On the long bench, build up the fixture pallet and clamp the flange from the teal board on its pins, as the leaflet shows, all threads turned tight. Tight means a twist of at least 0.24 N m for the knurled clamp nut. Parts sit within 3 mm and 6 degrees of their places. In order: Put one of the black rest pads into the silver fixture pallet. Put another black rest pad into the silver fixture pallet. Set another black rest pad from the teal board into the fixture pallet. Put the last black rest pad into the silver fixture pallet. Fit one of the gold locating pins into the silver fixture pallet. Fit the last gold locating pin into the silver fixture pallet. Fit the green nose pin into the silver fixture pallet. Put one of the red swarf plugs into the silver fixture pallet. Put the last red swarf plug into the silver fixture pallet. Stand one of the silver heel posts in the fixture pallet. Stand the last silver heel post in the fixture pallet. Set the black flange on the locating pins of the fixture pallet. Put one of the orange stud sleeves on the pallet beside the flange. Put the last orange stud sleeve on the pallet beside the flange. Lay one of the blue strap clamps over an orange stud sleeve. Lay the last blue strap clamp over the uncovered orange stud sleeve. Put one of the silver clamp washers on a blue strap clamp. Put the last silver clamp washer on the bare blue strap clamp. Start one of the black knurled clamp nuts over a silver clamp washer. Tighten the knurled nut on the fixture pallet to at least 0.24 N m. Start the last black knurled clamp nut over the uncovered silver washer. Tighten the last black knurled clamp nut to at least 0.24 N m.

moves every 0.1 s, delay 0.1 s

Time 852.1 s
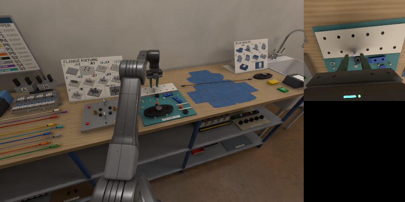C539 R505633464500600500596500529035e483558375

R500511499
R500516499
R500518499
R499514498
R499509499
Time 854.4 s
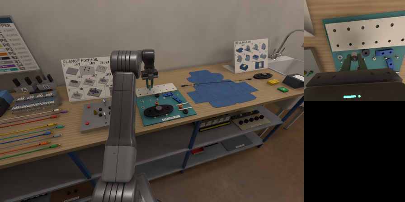C539 R493628450501600500596499529021e475539361

R458496453
R458498452
R458498452500500501500
R458498452
R458498453
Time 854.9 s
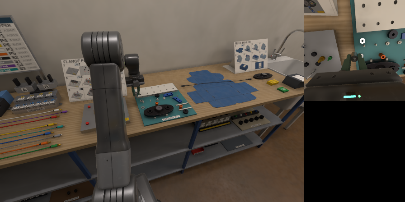C539 R473627428500600500596499529021e468525345

R458499453
R458499453
R458499452
R458500452
R459503454
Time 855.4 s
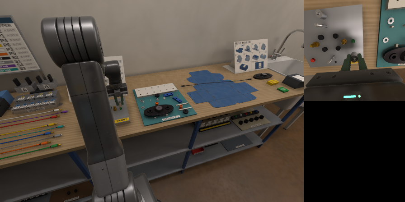C539 R451627403500600501596500529021e461516327

R464510459
R471517467
R483520480
R493519491
R499512498
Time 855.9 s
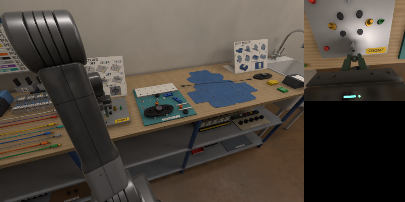C539 R434633384500600500596500529021e455513318

R500505499
hold
hold
R501499500
hold
hold
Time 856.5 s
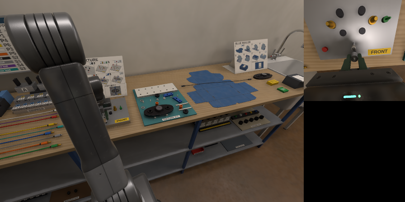C539 R434637383500600500596500529021e454514320

hold
hold
R501500500
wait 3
R501503499
R501508499
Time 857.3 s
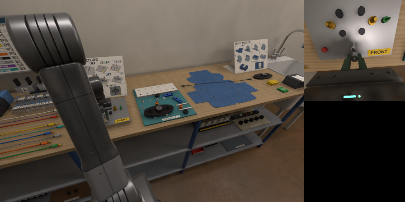C539 R434637384500600500596500529021e454514320

R501510499
R500510499
hold
hold
R501500499
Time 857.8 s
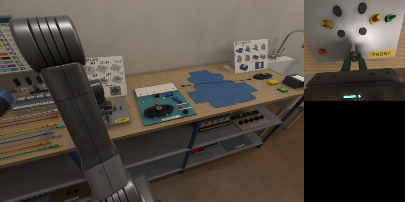C539 R434642384500600500596500529021e452516323

hold
R501500499500500500510
R501500499500500500508
hold
hold
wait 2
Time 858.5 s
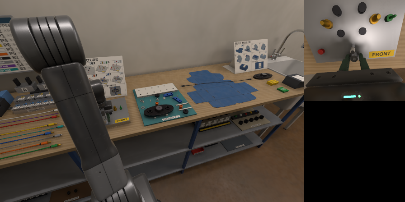C539 R434642384500600500596500529029e452516323

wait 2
R500489499
R501479500
R507476502
R517479505500498499540
R535484509496489497540
R551490514492478493540
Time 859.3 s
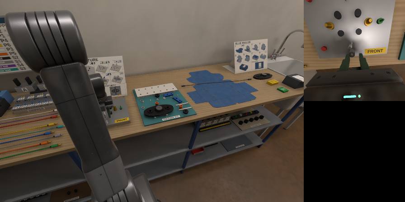C539 R437633385500600500595500530029e457513318

R560495517489468489540
R562497517488460486540
R561498517488457485540
R560499517489456483531
R560498519491455481500
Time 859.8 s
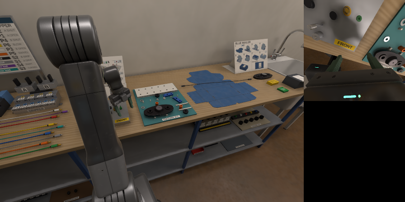C539 R467630394523597489561495579088e461516328

R560498521493455481500
R562499522495457481500
R562500523496461482500
R555503521498472487500
R545506516500483492500
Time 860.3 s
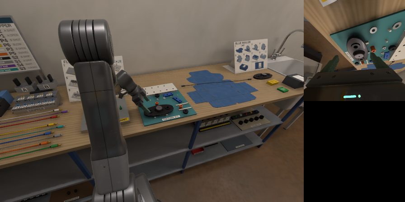C539 R500629406556582509486499599100e467518334

R528510510
R512512504
R502509501
R500504499
hold
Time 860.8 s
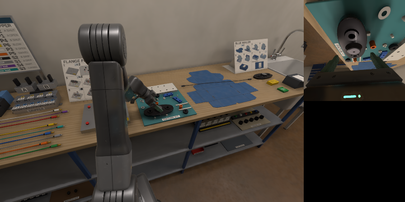C539 R513634411560578517472501596100e473521339

R500499499500499500500
R500499499
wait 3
R499499499
hold
hold
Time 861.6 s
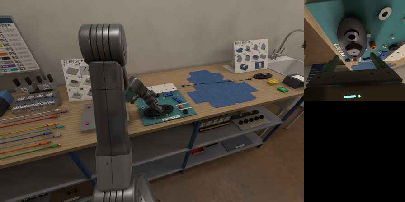C539 R513634411560578518471501596100e473521340

hold
R499506498501500500500
R499513498502500501500
R500519498
R500520499
R499517499
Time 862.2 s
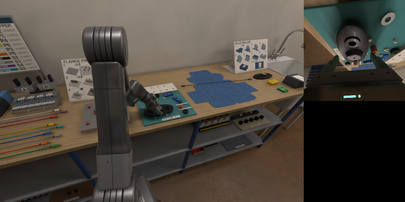C539 R513642411559579519471499596100e473524344

R499511499
hold
R500501499
hold
R500499499500500500477
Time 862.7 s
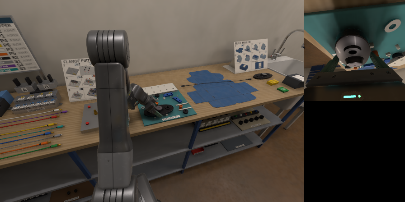C539 R512645411559579519471499596100e473526346

hold
hold
hold
hold
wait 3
R500491499
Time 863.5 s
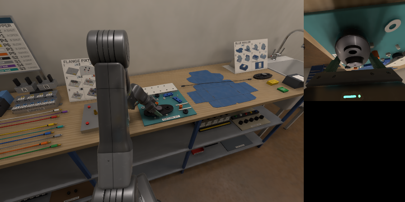C539 R512645411559579519471499596088e473526346

R498481499
R491466499
R481456498
R467453497
R457461498
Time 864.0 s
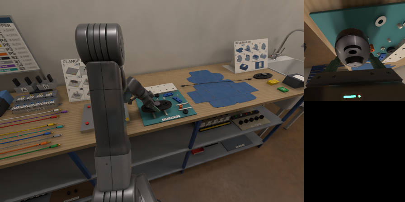C539 R507633410558580518471500596088e471521338

R454473499
R456483499
R458488498
R460490498
R461492498
